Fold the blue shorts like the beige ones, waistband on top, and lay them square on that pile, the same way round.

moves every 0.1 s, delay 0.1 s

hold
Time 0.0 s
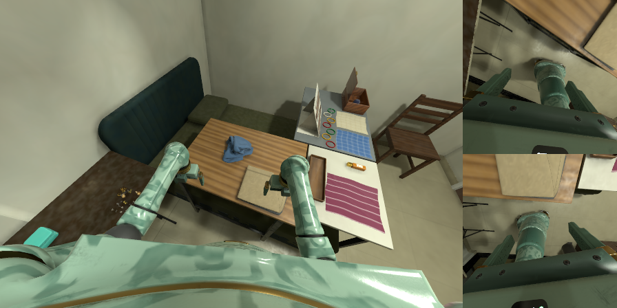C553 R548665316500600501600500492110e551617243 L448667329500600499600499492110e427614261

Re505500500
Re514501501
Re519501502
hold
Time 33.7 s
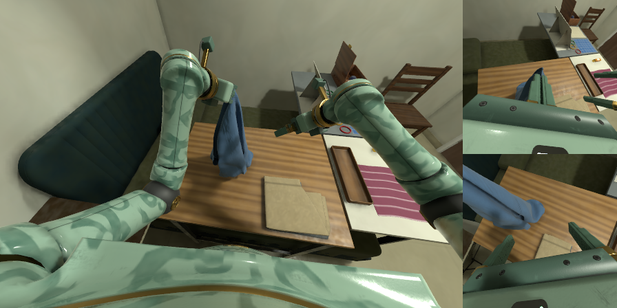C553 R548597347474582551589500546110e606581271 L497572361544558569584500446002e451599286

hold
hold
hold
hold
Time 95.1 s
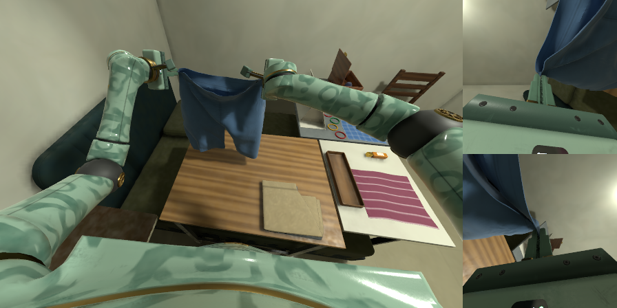C553 R529574390503542591505409542003e584554298 L442574402529542586495590458002e415588294

Re501511502 Le500513508
Re501512502 Le500512508
R501498499e501511502 Le500511508
Re501511502 Le500511508
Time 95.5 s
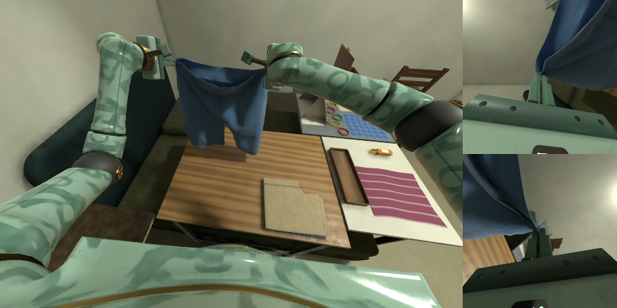C553 R529564390503542591505409542003e585550298 L442564401529542586494590458002e415584297

Re500510503 Le500511508
Re500511503 Le500511508
Re500511503 Le500511509
Re500511503 L500499499e501511509
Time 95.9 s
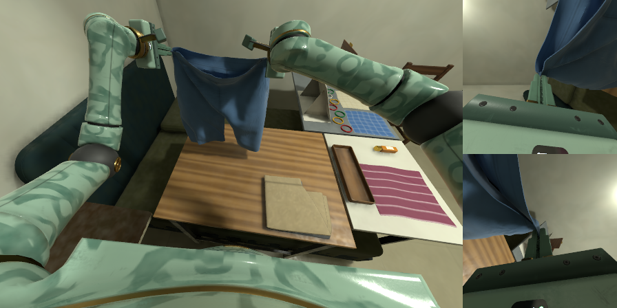C553 R529556388504542591505409542003e585545298 L442556400529542586494590458002e415580300

R500499499e500511503 Le501511509
Re499511503 Le501510509
Re499511503 Le501510509
R500499500e499510503 L500499499e501509508
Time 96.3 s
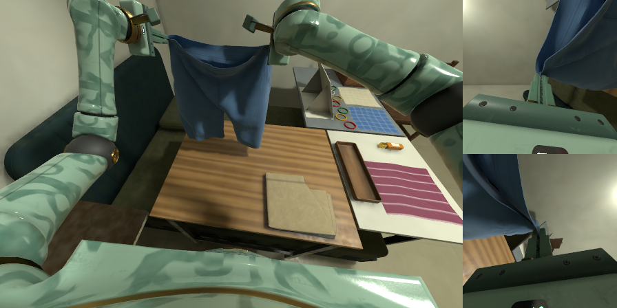C553 R528546387503542591505409542003e584541298 L442546399529542586494590458002e415575302

Re499509503 Le501508507
R500500499e500508502 L500499499e501507506
Re500507502 Le500506505
Re500506502 Le500506505
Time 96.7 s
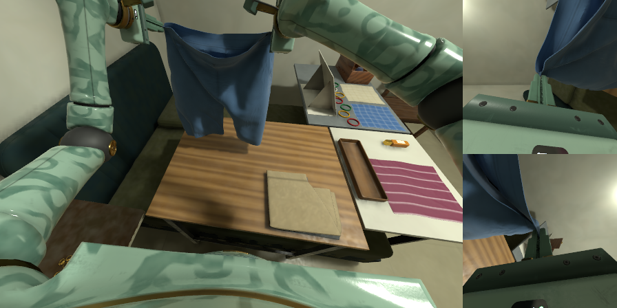C553 R528539385503542591505409542003e584537298 L442539397529542586494590458002e415570304

L500500499
Re500505501 Le501505503
hold
Re500505501 Le500504503
